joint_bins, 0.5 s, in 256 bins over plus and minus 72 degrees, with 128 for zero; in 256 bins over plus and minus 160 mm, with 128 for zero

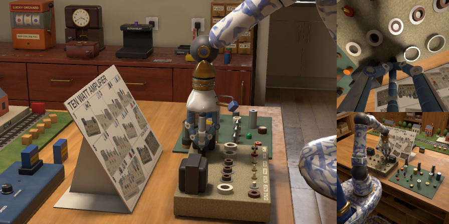R joints -29 27 -20 105 12 49 -32, 495 108 99, 1 1 -100, 81 58 1, 1, tips 0 -8 147, 8 5 146, -8 4 146. Torso joints 507. Base. Camera 341 1435 594, 17 -94 -30, -98 -18 0

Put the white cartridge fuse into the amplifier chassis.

129 130 129 129 129 125 127 0 128 128 128 128 128 128 128 128 128 128 128 128 128
